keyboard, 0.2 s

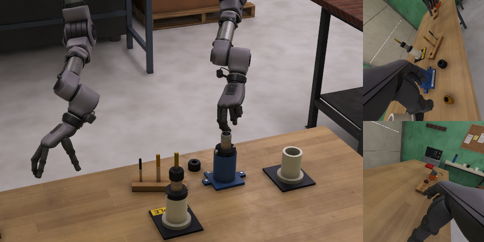R -355 987 1466, 7 93 -37, -89 -10 -44, 96, tips 15 -12 123, 26 105 124, 5 106 125, -16 106 122, -40 102 103. L 166 988 1738, 18 97 -16, 52 4 85, 46, tips 15 -17 124, 23 -77 125, 5 -77 125, -11 -40 66, -27 -38 59. Camera 1112, 0 49 87, 100 0 0

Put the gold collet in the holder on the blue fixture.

L> d1 f30 w8 e7 l2 x3 thumb 0 -1 0 index 0 1 0
